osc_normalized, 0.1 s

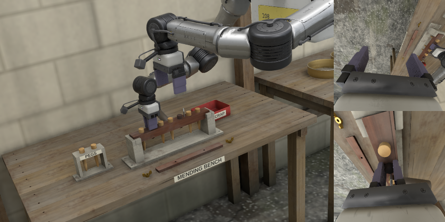R 442 -382 138, 0 0 -100, 0 -100 0, 20. L 527 -1 437, 0 0 -100, 0 -100 0, 94. Base. Camera 1082 1049 862, -41 -82 -39, -86 49 -13

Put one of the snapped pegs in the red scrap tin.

[0.000, 0.000, 0.081, 0.000, 0.000, 0.000, 1.00, 0.000, 0.000, 0.000, 0.000, 0.000, 0.000, -1.00, 0.000, 0.000, 0.000]
